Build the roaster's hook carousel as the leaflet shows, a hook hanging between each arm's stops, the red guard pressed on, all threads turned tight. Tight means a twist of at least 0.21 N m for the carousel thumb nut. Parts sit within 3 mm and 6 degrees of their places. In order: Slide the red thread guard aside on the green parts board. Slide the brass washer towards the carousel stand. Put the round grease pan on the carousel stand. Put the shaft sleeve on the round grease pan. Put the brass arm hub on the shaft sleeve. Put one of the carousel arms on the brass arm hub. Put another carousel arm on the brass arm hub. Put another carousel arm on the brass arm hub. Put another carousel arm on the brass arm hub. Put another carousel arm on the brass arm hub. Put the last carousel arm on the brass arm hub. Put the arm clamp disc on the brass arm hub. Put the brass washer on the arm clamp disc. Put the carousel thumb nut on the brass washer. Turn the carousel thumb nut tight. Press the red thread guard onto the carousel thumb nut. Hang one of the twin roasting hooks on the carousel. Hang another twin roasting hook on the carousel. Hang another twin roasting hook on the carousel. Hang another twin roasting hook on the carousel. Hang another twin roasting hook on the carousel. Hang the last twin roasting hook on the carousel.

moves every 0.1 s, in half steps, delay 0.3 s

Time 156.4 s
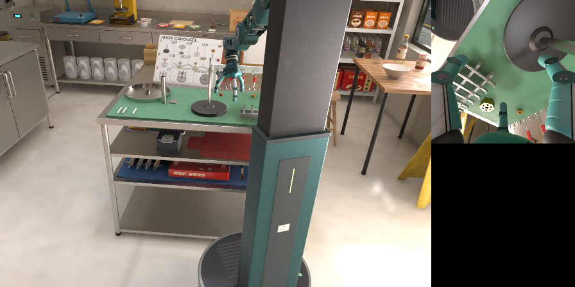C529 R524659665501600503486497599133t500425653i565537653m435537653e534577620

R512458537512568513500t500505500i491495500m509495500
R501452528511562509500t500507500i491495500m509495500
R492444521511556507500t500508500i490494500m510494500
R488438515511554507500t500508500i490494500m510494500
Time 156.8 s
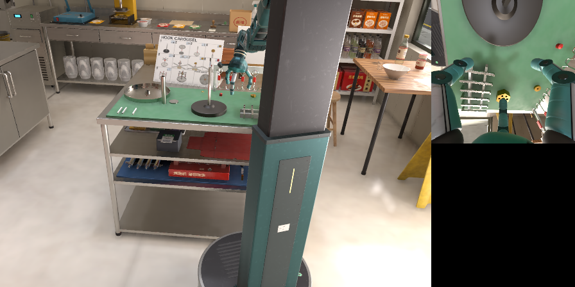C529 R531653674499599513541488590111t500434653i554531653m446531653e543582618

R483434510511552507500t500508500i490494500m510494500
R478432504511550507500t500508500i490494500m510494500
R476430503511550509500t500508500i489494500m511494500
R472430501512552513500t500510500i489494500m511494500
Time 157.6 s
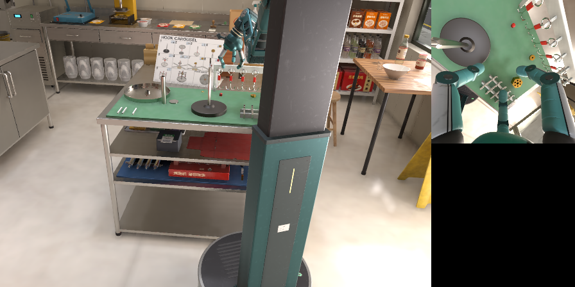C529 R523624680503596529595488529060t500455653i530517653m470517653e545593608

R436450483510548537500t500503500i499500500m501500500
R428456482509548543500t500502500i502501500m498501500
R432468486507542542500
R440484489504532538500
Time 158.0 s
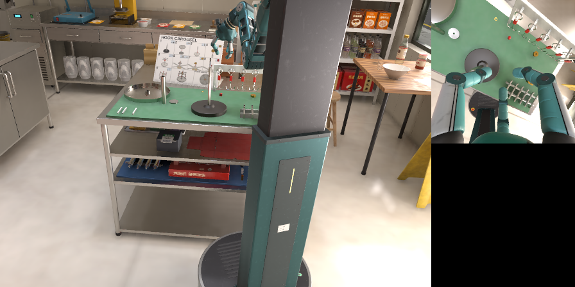C529 R511611677496592538599508493040t500468652i523513652m477513652e541597602

R461496494503520526500
R484500498
hold
R500502502500500500500
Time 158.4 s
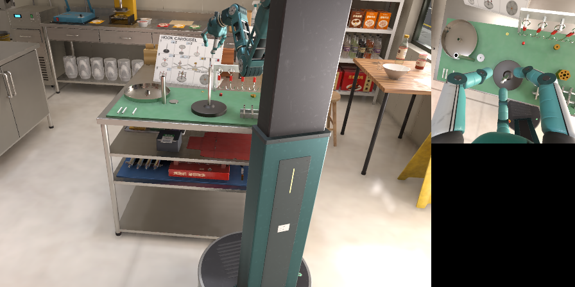C529 R497605675481587545587536466045t500469652i527515652m473515652e538602594

hold
R500500500
R512498497496502498500t500505500i496498500m504498500
R528498497487506495500
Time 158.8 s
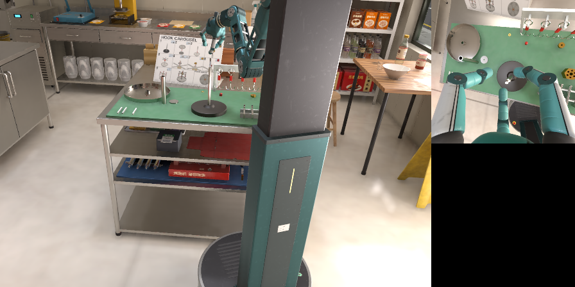C529 R496605675480587546585538465045t500469652i527515652m473515652e537603592

R544498495479512494500t500505500i496498500m504498500
R552496494475516495500t500505500i496497500m504497500
R558494493473518493500t500501500i499499500m501499500
R561496491471520491500t500508497i490494496m510494496
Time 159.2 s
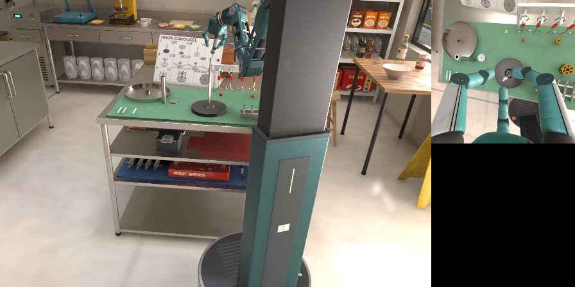C529 R499605674482589543585535462039t500473652i524514652m476514652e538602594

R565494489469524491500t500501500i498499500m502499500
R573492486465528492500t500505498i494496497m506496497
R571492486467528492500t500510496i488493494m512493494
R559494487471526493500t500498501i502501501m498501501
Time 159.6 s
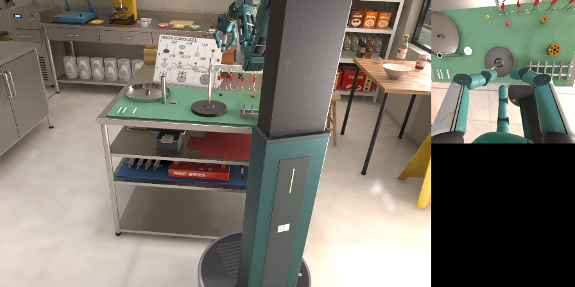C529 R511605672491596526580522445029t500478652i520511652m480511652e540599600

R537496492481518496500
R514496496
Ri504502502m496502502
hold
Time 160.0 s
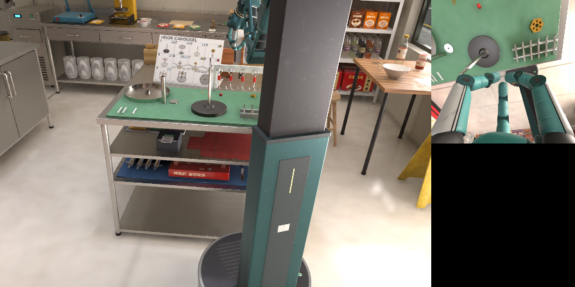C529 R527603668499600501566501425015t500483651i513508650m487508650e544593608

R500500500
B500500503
B500500509
B500500519
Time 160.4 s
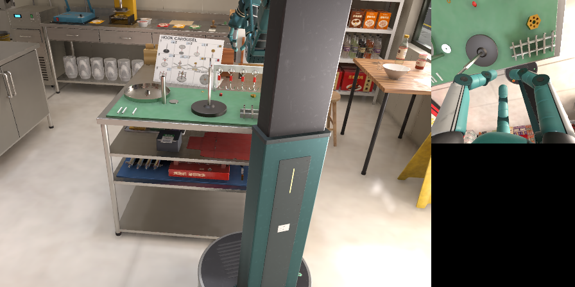C529 R528603668500600500565500424027t500478652i519511652m481511652e544592608

B500500529
R496500498 B500500538
B500500546
B500500554
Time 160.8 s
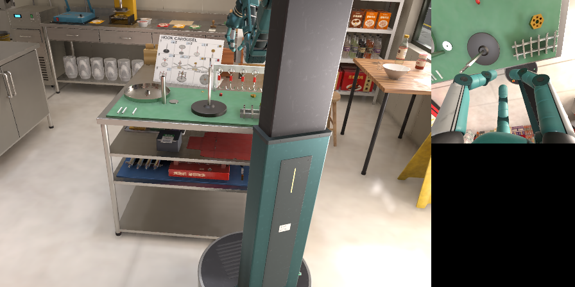C529 R523603667500600500568500427027t500478652i519511653m481511653e542593608

R498500500 B500500561
B500500567
B500500571
B500500575
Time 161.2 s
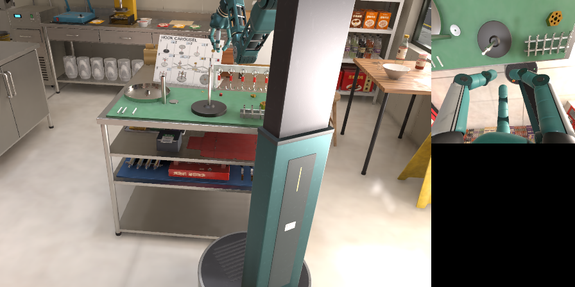C529 R503603660500600500578500438027t500478652i519511653m481511653e532593605

B500500579
R500500498 B500500581
B500500581
B500500581
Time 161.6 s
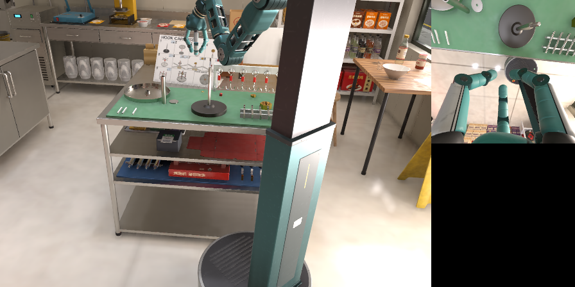C529 R476603645500600500590500456027t500478652i519511653m481511653e517593599

B500500579
B500500577
B500500573
B500500567
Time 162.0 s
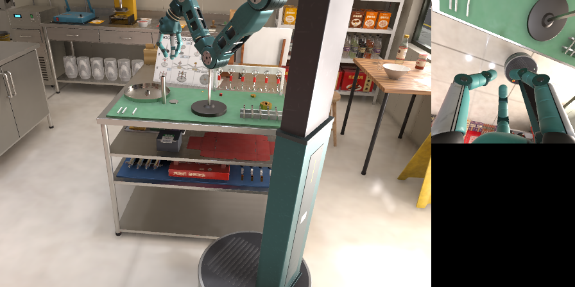C529 R451603622500600500598500480027t500478652i519511653m481511653e502593587

B500500561
B500500555
B500500547
R500500502 B500500539
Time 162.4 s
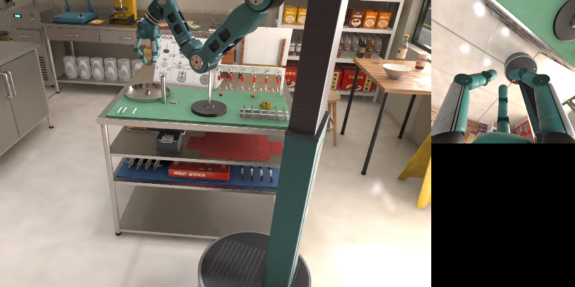C529 R434603598500600500600500501027t500478652i519511653m481511653e491593574

B500500530
R500498502 B500500521
R502498502 B500500511
R502500504 B502500504
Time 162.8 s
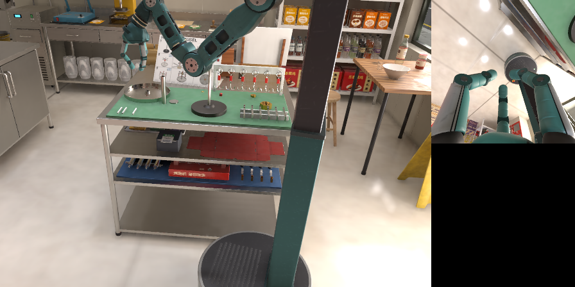C529 R426603580500600500599500515027t500478652i519511653m481511653e485593563

B511500500
B523500499
B536500499
B546500499
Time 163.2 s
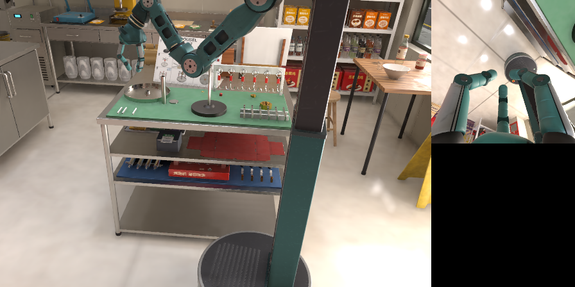C529 R424603577500600500598500518027t500478652i519511653m481511653e484593561

B554500500
B560500500
B563500500
B562500500
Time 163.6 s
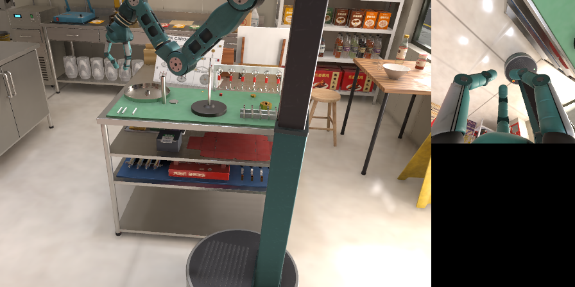C529 R408603581500600500598500517027t500478652i519511653m481511653e470593564

B559500500
B554500499
B547500499
B536500500
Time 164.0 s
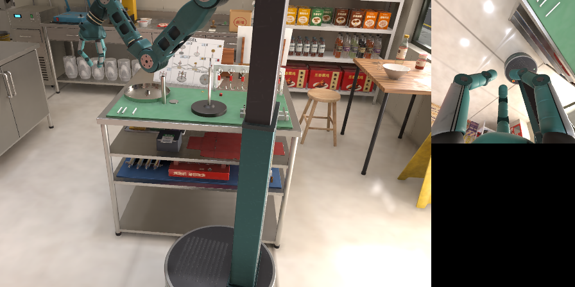C529 R385603587500600500598500518027t500478652i519511653m481511653e444593570

B524500500
B511500500
B502500497
B499500491
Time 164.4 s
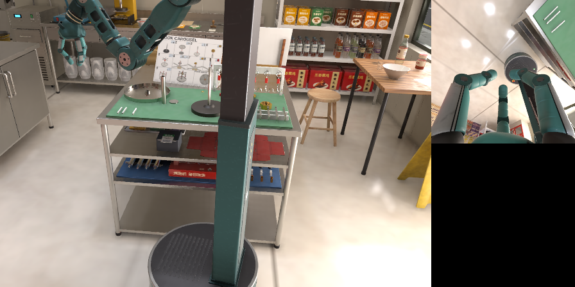C529 R362604592500600500598500517027t500478652i519511653m481511653e424593575

B501500483
B502500476
B503500469
R496502504 B503500461
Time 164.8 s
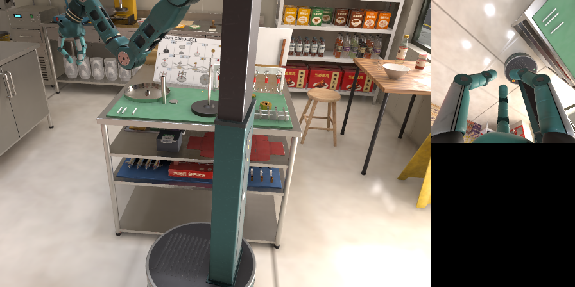C529 R363603594500600500599500516027t500478652i519511653m481511653e422593577

B504500455
B504500449
B504500443
B505500437
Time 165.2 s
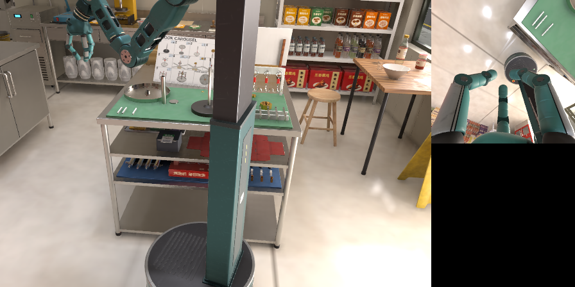C529 R367603608500600500600500505027t500478652i519511653m481511653e424593583

B506500433
B506500429
R500500502 B506499425
B506499422
